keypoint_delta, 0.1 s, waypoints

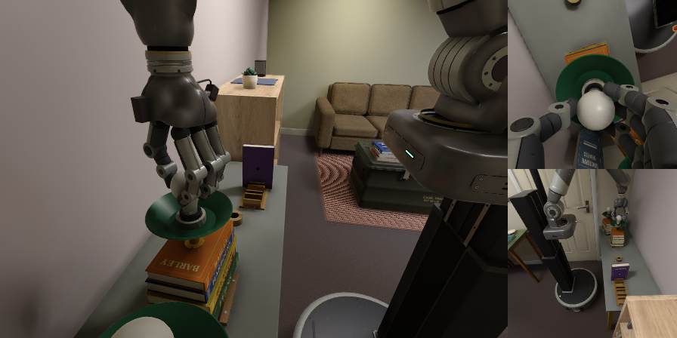R -115 214 358, 0 100 -1, 87 0 -50, 48, tips 0 -32 175, 30 23 177, 0 39 179, -30 25 177. Base. Camera 510, 1 46 89, 100 -2 0

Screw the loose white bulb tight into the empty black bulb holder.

R504500501545499518453499484t500524491i500490497m500479495r500490497 B500500500
